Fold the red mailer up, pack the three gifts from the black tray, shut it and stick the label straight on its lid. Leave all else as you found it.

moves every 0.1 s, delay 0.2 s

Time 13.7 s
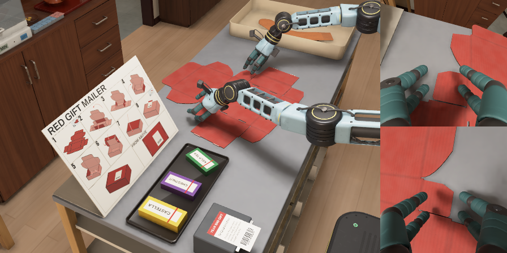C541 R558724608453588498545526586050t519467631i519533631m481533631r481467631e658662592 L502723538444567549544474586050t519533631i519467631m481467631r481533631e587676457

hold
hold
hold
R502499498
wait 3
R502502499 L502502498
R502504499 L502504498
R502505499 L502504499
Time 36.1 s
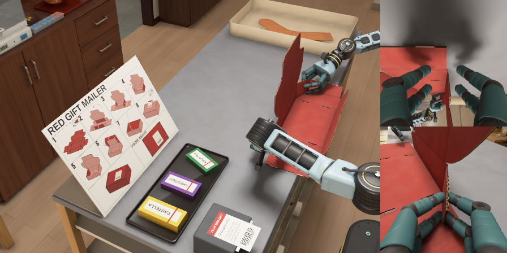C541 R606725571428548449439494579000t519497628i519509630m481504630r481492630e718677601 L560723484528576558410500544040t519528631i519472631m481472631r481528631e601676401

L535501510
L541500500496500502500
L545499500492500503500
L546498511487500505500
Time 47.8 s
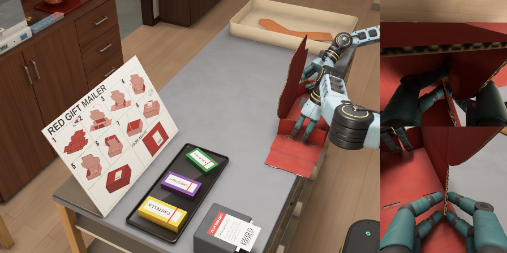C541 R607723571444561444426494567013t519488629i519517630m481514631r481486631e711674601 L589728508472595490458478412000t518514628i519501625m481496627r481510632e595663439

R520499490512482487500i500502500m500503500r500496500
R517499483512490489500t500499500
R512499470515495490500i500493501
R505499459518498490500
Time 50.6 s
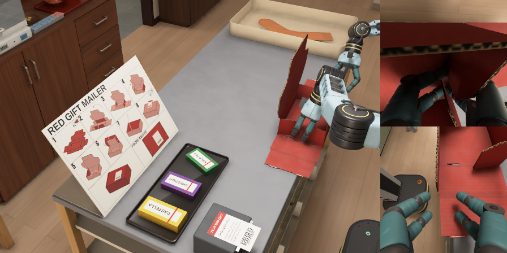C541 R639724569471577442410500544040t519472631i519528631m481528631r481472631e729669601 L589728508472595490458478412000t518514628i519501625m481496627r481510632e595663439

R457499501503500498500e457499503
R454498499508500497500e452497501
R453497489514500494500e444495497
R455497477518500492500e440491493
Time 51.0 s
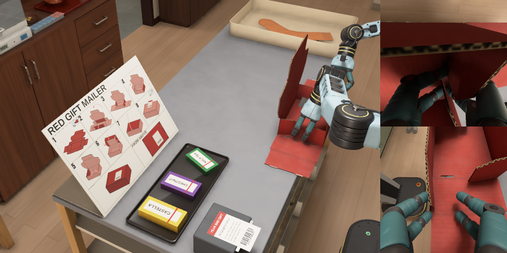C541 R630724566473577442410501543041t519471631i519528631m481528631r481472631e720670602 L589728508472595490458478412000t518514628i519501625m481496627r481510632e595663439

R463497466521501491500t500501501
R473498459521501491500t500502501
R484499457520501491500
R491500460518501492500t501503499i500496499m500496499r500504499 L498509498
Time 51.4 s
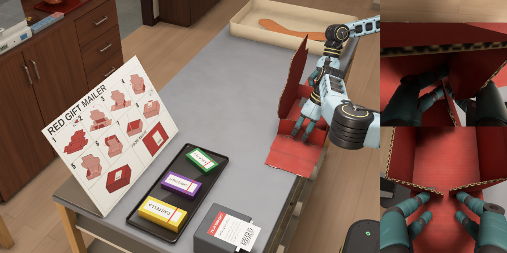C541 R616723561480587455410501543041t518470631i519528631m481528631r481472631e702667600 L589728508472595490458478412000t518514628i519501625m481496627r481510632e595663439

R497500473513501495500t500506498i500490498m500490498r500509498
Rt500504499i500492499m500492499r500508499
R500500494504500499500t500501500i500498500m500498500r500502500
R500500497t500498501
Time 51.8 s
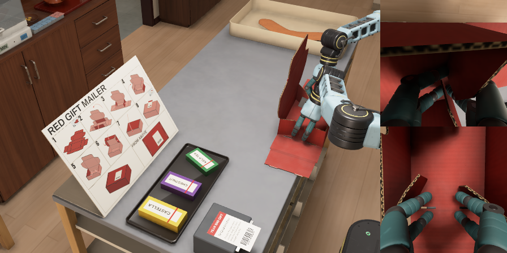C541 R613723549488596474410500543030t518476630i519523630m481523630r481477630e688663595 L589728508472595490458478412000t518514628i519501625m481496627r481510632e595663439

Ri500504501m500504501r500497501
Rt500497501r500497501
Rt500498500i500504500m500503500r500497500
Rt500498500i500503500m500502500r500497500
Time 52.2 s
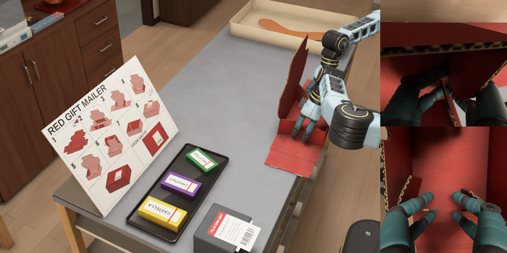C541 R613723548489597476410500543030t518476631i519522630m481522630r481478630e687662595 L589728508472595490458478412000t518515628i519501625m481496627r481510632e595663439

R499501499m500502500
R498501499
Ri500502500
Rt500499500
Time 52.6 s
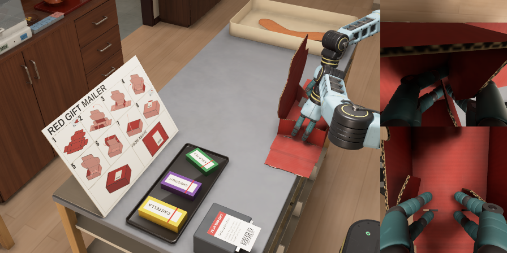C541 R613723548489597477410500543034t518474631i519525630m481525630r481474630e687662595 L589728508472595490458478412000t518515628i519501625m481496627r481510632e595663439

Rr500499500
R499501499
hold
hold
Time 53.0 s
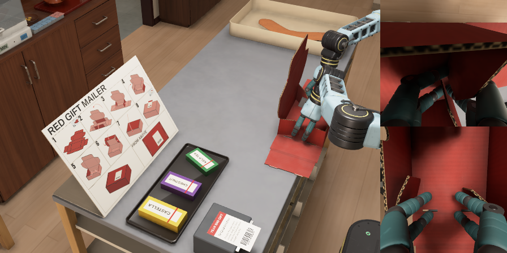C541 R613723548489597476410500543036t518473631i519526630m481526630r481474630e687662595 L589728508472595490458478412000t518515628i519501625m481496627r481510632e595663439

R500484500m500501500
R501467502500501500500
R504456505498505500500
R509456510494511499500
R519466518487523497500e534493512
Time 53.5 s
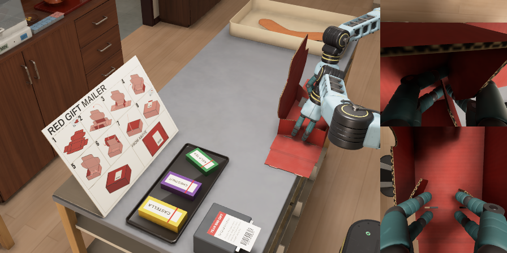C541 R613717549489597476410500544037t518473631i519526630m481526630r481473630e687661595 L589728508472595490458478412000t518515628i519501625m481496627r481510632e595663439

R528477527480535494500t500499501i500502501m500502501r500498501e552499516
R536487534475544491500t500499501
R542493538471548488500t500499500
R546500541468548485500
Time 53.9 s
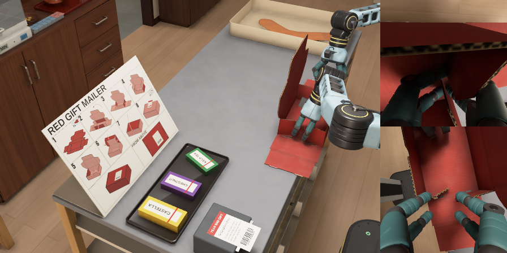C541 R621706556483592464429514569039t518472632i519528631m481528631r481472631e702659600 L589728508472595490458478412000t518515628i519501625m481496627r481510632e595663439

R550506544466548482500
R553512547464546479500
R554520548464544477500
R548533546465539476500
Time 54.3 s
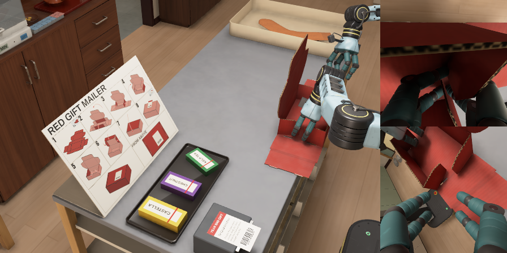C541 R636707570473579444477551583040t518472631i519529631m481528631r481471631e726664601 L589728508472595490458478412000t518515628i519501625m481496627r481510632e595663439

R539543540468533477500
R525537527477523483500
R513523515
hold
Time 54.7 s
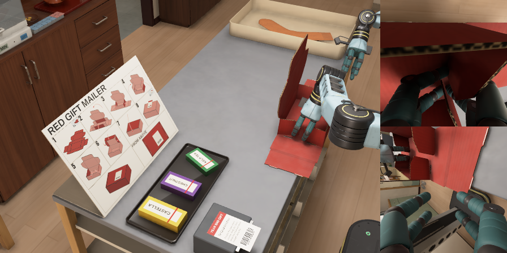C541 R648716582467565431518576562040t518472631i519529631m481529631r481471631e738667599 L589728508472595490458478412000t518515628i519501625m481496627r481510632e595663439

hold
hold
hold
R497519495 L498510498
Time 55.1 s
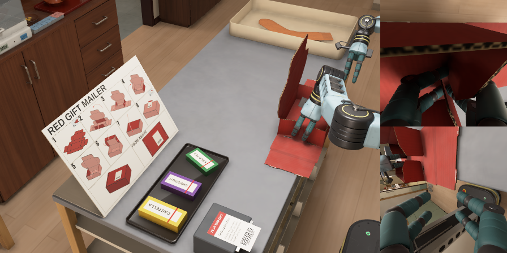C541 R651719584465561429527579555040t518472631i519529631m481528631r481471631e739668598 L589728508472595490458478412000t518515628i519501625m481496627r481510632e595663439

R493535488
R487536474500500500500
R481524463
R482501463
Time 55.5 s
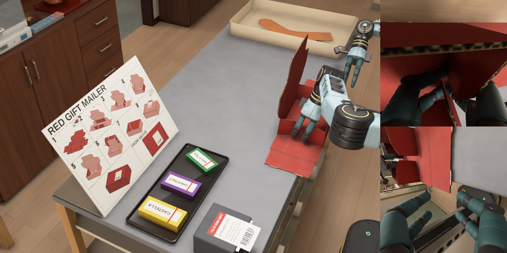C541 R649726582466561429527579555040t518472631i519529631m481528631r481471631e738668598 L589728508472595490458478412000t518515628i519501625m481496627r481510632e595663439

R484481470
R486462477
R484452481
R479447482
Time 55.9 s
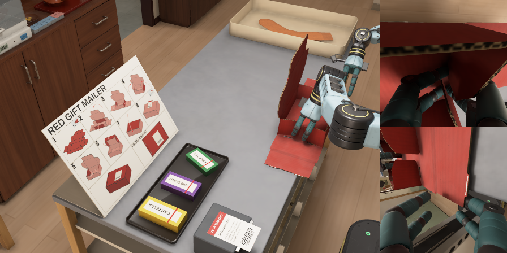C541 R644726572466562429527579555040t518472631i519529631m481528631r481471631e735669599 L589728508472595490458478412000t518515628i519501625m481496627r481510632e595663439

R473448481e483490504 Le501504498
R467451478i500497499
R462454473i500495499
R461460468499500501500i500493499
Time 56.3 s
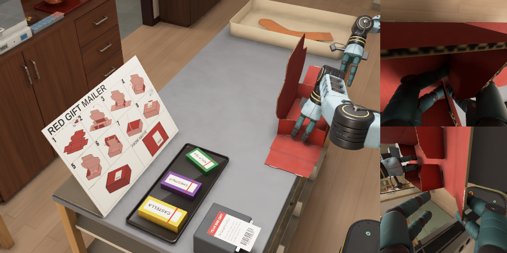C541 R637708566465562429527579556044t518472631i519533632m481528631r481471631e731666600 L588728508471595490458478412000t518515628i519501625m481497627r481510632e595663438

R461466465497500501500i500493499
R462474463495500503500
R464483461493500504500m500499500
R468496461491501505500
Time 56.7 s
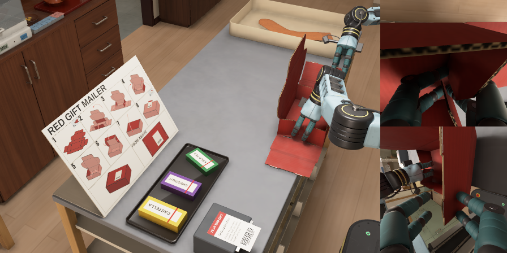C541 R626697557465561428527579555039t518472631i519528631m481529631r481471631e722664602 L588728508471595490458478412000t518515628i519501625m481496627r481510632e595663439

R474508464491501505500
R486516481i500499500e488503500
R497520499498500501500i500501500e499500501
R505520512506500497500i500503501m500499500
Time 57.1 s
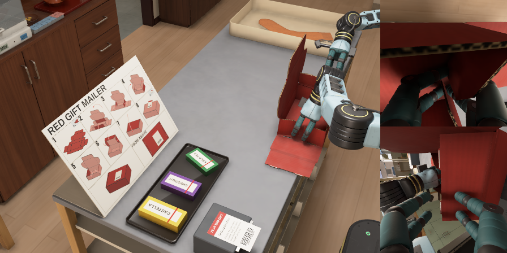C541 R616696545463553424523585547037t518472631i519525631m481529631r481471631e712665601 L588728508472595490458478412000t518515628i519501625m481496627r481510632e595663439

R508520518513500494500
R508521517518500492500m500504501
R506523512519501491500i500504501
R502524505519501490500i500502500m500503500 L498506498501500499500
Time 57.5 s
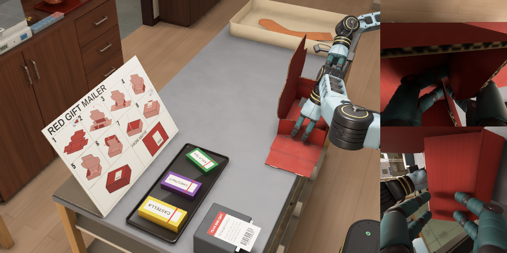C541 R618702548465558427525581553037t518472631i519526631m481525631r481471631e712665601 L588728508472595490458478412000t518515628i519501625m481496627r481510632e595663439

R499525499520500489500m500501500r500501500 L498502498500500497500
R496523493525500487500 L498499498499501495500
R495519490530500486500r500503499e460475490 L498497498499501495500
R495515489533500484500r500503499e453469485
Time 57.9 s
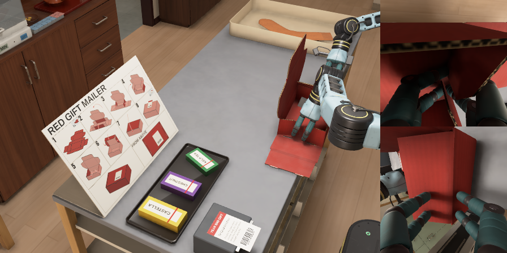C541 R619710551472576441533566568041t518471631i519529631m481528631r481470632e709662601 L588728508473596489458478412000t518515628i519501625m481496627r481510632e595663439

R496511490534500484500
R497510493533500485500 Li500510495
R498508495529500487500
R499506497521500491500
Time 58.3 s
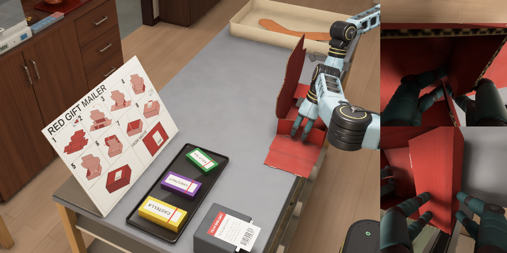C541 R617715548486594470541533585040t518472631i519529631m481528631r481473630e696654597 L588728508477597488457479412000t518514629i519500626m481496628r481510632e595663439

Rt501500500
Rr500500501
Rr500499501
hold
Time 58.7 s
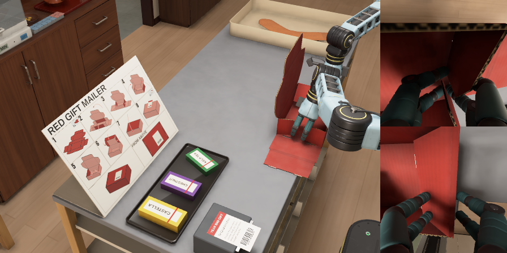C541 R617717548496599491543510589040t519472631i519529631m481528631r481473630e685648591 L588727508477597489457479412000t518515629i519501626m481496628r481510632e595663438

hold
R499508499503500498500i500495500m500494500 Li500510494r500475487
R498515499505500497500t499500500
R499521501508500496500i500495500
R500521502510500496500i500499500m500498500r500501500
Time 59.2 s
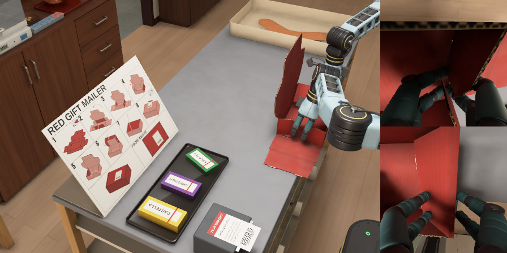C541 R617717548496600493543508590040t519472631i519528631m481527631r481472631e684648590 L588727508477597489457479412000t518515629i519501626m481496628r481510632e595663438

R501516503509500496500t500514497i500480494m500480493r500521494
R502510502t500526490i500464482m500463481r500539482
R502505501t500532484i500455470m500455470r500547471
Rt500523488i500461473m500461473r500538475
